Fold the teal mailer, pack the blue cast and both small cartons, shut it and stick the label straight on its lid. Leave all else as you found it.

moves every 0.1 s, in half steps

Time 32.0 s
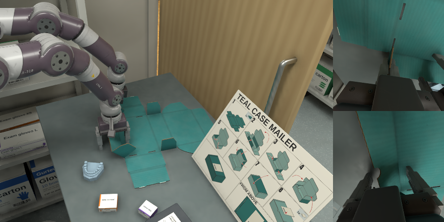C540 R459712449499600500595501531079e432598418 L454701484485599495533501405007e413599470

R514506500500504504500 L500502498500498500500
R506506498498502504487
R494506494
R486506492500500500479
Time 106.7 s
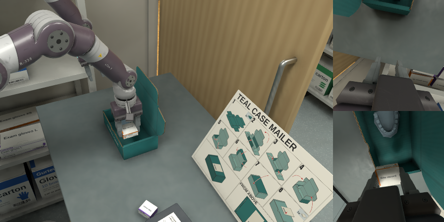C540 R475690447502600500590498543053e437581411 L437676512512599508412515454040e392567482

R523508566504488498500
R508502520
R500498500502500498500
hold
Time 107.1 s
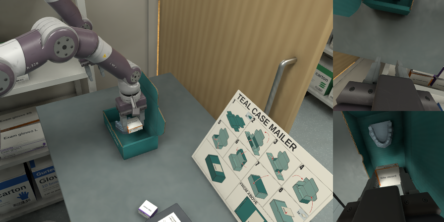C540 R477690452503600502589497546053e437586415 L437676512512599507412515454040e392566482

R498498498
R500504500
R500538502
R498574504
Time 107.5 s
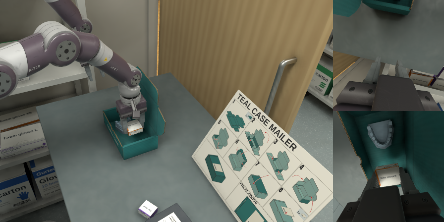C540 R477694453503600501589497546053e438589416 L437676512512599507412514454040e392567482

R498584502
R498570500
R498548498
R498526498502500498515
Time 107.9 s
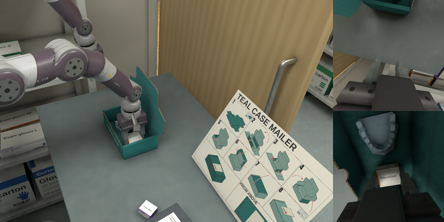C540 R477710453503600501589497546055e440601418 L437676512512599507412514454040e392567482

R498510498
hold
hold
R498490498
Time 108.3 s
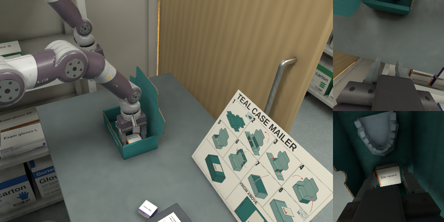C540 R476711453503600502589496546068e440602418 L437676512512599507412514454040e392567482

R498446496
R500400492
R504392470500510500500
R511412442500524502500
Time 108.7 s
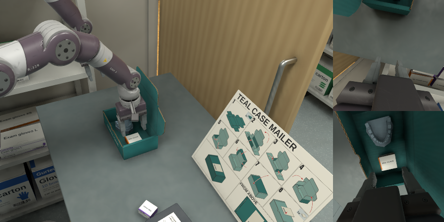C540 R477692449504600502591495541068e438588414 L437676512512599507412514454040e392567482

R521450410498538504500
R527484386498548504500
R530500376500552502500
R530502372500552502503
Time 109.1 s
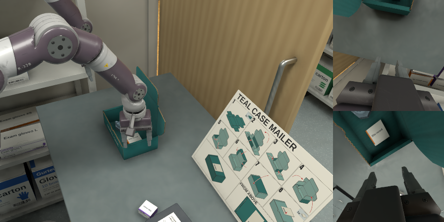C540 R482689429503600501599497512068e442579402 L437676512512599507412514454040e392567482

R530502372498552502500
R528504374498554502500
R528508376498552502500
R530514376498552502500
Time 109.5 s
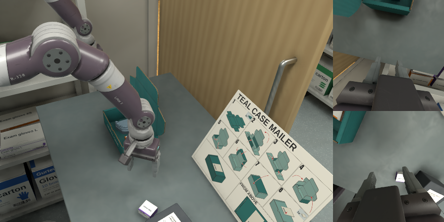C540 R489690402501600501596499473071e447577387 L437676512512599507412514454040e392567482

R527528380500550502500
R525538392500546502500
R515528432498530500500
R504508474
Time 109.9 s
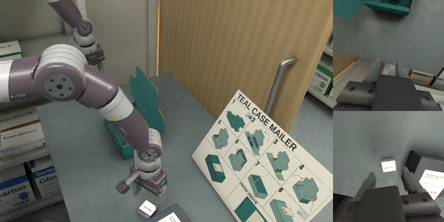C540 R494697381500600501583501444071e453582374 L437676511512599508412514454040e392567482

hold
hold
hold
hold
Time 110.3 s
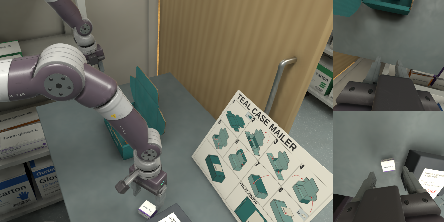C540 R494696381500600500583500444071e453582374 L437676512512599507412514454040e392567482

R498534500
R498566500
R498568500
R498552500
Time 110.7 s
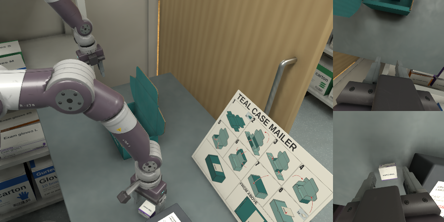C540 R494708381500600500583500444071e456590375 L437676512512599507412514454040e392567482

R498532500
R496516500
R496504498
hold
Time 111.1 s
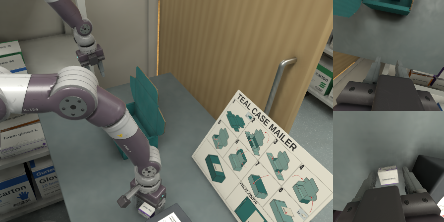C540 R494712381500600500583500444071e457594375 L437676511512599508412514454040e392567482

hold
R498498500500500500460
R498498500500500500460
R498498500500500500460
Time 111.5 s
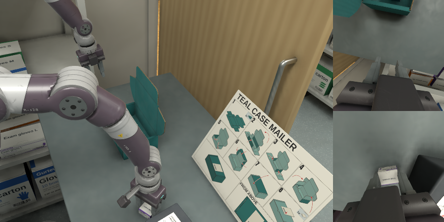C540 R494712381500600500583500444044e457594375 L437676512512599507412514454040e392567482

R498498500500500500460
R498490502500500500490
R496454510500502500490
R492420526500506500490
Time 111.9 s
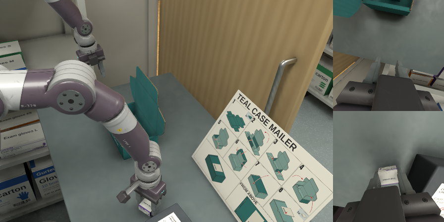C540 R494706382500600500582500443043e456591375 L437676511512599508412514454040e392567482

R483422558500512500500
R473446588500516500500
R471464604502520500500
R471470608502522500500
